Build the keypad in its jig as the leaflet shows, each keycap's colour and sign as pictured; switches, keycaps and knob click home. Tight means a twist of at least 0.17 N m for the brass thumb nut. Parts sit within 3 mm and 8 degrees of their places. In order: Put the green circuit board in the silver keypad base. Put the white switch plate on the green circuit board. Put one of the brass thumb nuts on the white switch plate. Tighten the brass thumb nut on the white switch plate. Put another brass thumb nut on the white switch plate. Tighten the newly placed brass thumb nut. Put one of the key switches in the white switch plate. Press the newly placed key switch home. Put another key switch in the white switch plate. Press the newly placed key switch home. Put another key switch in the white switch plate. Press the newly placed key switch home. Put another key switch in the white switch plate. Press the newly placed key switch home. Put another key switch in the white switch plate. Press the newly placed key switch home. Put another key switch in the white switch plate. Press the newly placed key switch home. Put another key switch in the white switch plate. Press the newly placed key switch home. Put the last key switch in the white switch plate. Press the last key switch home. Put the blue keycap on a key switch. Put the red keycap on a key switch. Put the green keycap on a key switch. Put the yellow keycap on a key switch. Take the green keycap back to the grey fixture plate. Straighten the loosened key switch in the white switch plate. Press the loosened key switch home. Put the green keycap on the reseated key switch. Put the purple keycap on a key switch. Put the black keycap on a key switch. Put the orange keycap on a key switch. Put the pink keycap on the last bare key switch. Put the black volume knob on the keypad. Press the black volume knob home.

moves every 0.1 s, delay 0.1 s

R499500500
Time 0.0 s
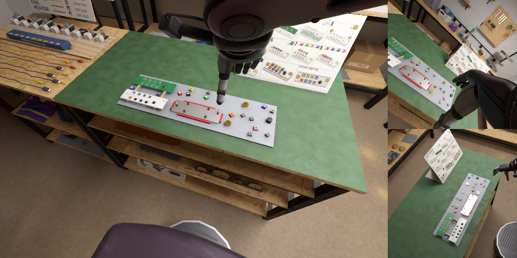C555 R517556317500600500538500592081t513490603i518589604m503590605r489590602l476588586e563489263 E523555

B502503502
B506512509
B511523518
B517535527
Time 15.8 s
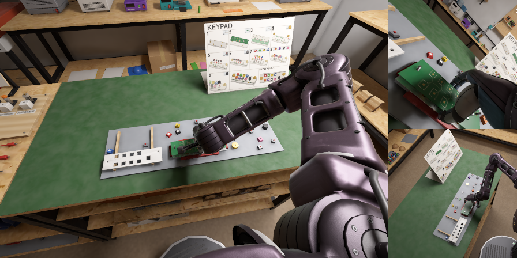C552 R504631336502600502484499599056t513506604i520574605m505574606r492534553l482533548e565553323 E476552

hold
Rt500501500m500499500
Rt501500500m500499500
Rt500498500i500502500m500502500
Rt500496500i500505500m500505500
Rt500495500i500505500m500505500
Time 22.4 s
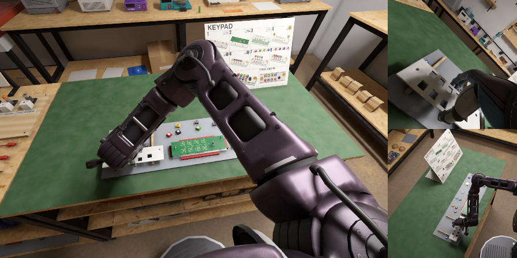C552 R449629324500600500483500599054t513505605i520571605m505571605r492534550l482533545e504547323 E476552

R531491506e528488509
R540493508i499495500r500501498l500501499e536489510
R546495510e541490509
R551496511e548490508
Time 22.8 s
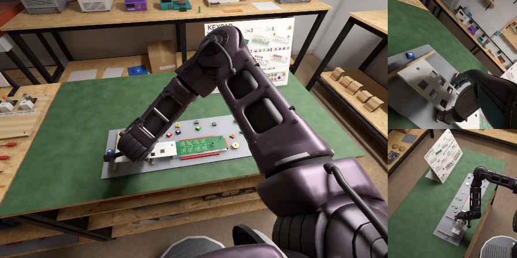C552 R462625327500600500483500599054t513505604i520571605m505571605r492534548l482534544e514542326 E476552

R554496511500500500500e552491505
R554497511e555492502
R553498511e555495498
R549498510i500494500r499501499l500501499e556500495
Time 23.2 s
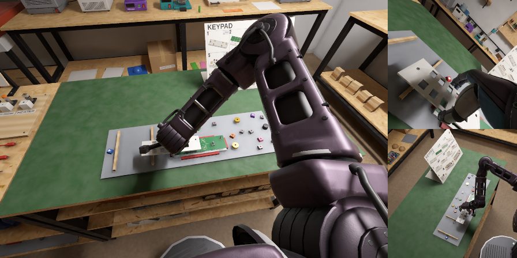C552 R483624332499600500483500599054t513505604i520571605m505571605r492534548l482534543e534539329 E476552

R543499508e556509492
R536500507e554513490
R528500505e544515489
R520501504e533513490
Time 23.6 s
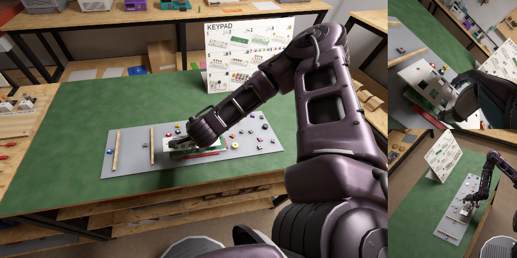C552 R499624336500600500483500599054t513505604i520571605m505571605r491535547l482535542e556541326 E476552

R512502502e520510493
R505502501e511507496
Re505505498
hold
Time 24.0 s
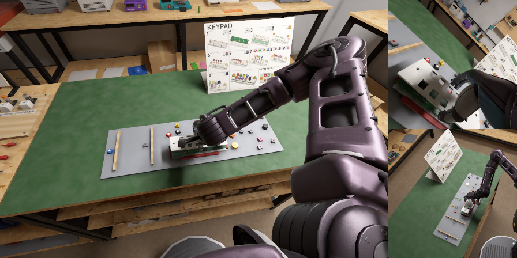C552 R504625337500600500483500599054t513505604i520571605m505571605r491535547l482535542e565545323 E476552

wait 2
R500501499500500499500
R500502499500500498500
R499502499500500497500
R499502499500500497500
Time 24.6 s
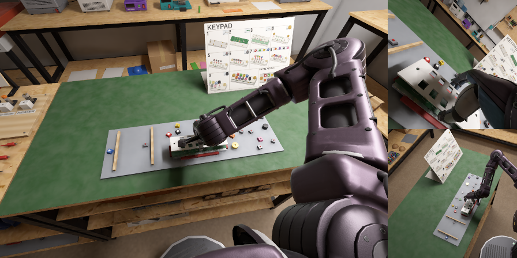C552 R504625337501600500483500599054t513505604i520571605m505571605r491535547l482535542e565546323 E476552

R499502499
hold
hold
R499500499
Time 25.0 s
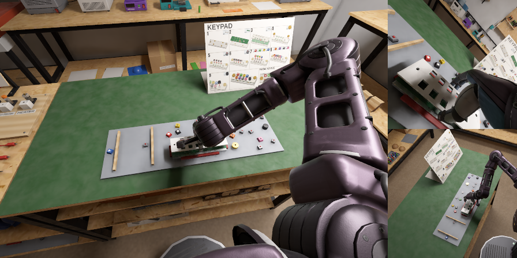C552 R504626337504600500483501599054t513505604i520571605m505571605r491535547l482535542e564546324 E476552

hold
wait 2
R500500499500499500500
hold
R499501500
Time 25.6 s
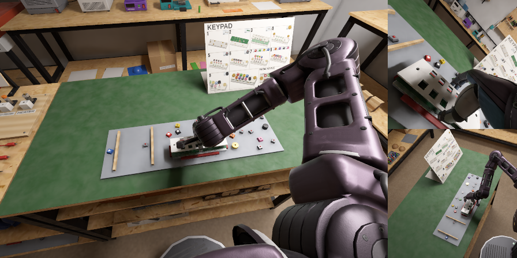C552 R504626337504600500483501598054t513505604i520571605m505571605r491535547l482535542e564546324 E476552

R499501500
R499502499
R499502499
R499503499
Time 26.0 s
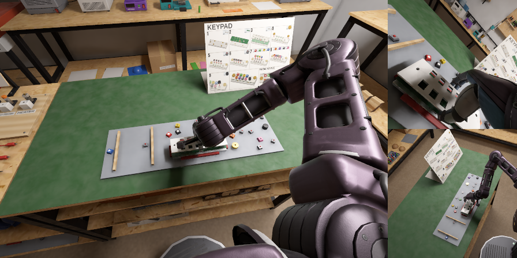C552 R504627337504600500482501598054t513505604i520571605m505571605r491535547l482535542e564547324 E476552

R499502499
hold
R500500499
hold
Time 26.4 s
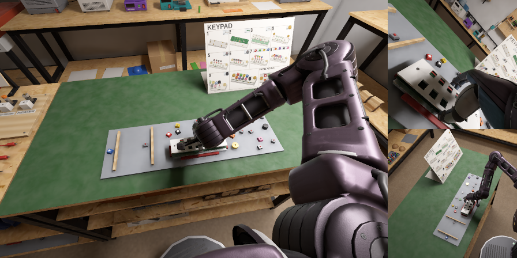C552 R504628337504600500482501598054t513505604i520571605m505571605r491535547l482535542e563547324 E476552

hold
R499502499
R499504499
R499505499
R499504499
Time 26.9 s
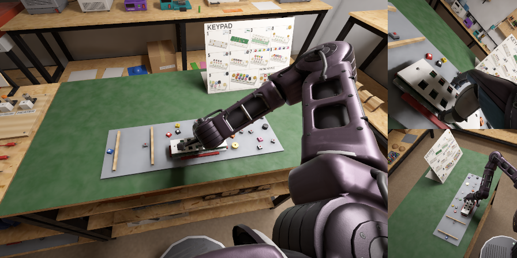C552 R504629337504600500482501598054t513505604i520571605m505571605r491535547l482535542e563548324 E476552

R499503499
hold
hold
hold
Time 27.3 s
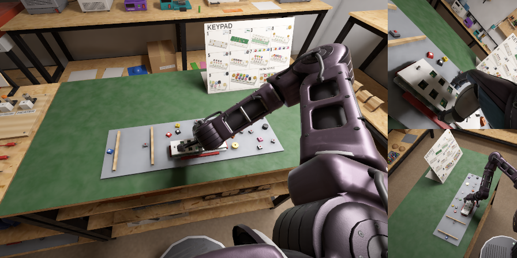C552 R504630337504600500482501598054t513505604i520571605m505571605r491535547l482535542e563549324 E476552

Rt500506500i500497500m500496499
Rt500499500i500499500m500499500
Rt500498500i500502500m500502500
Rt500496500i500505500m500505500
Rt500495500i500508500m500508500r500500501l500500501
Rt500496500i500506500m500506500r500499505l500498504
Rt500499500i500503500r500499504l500499503
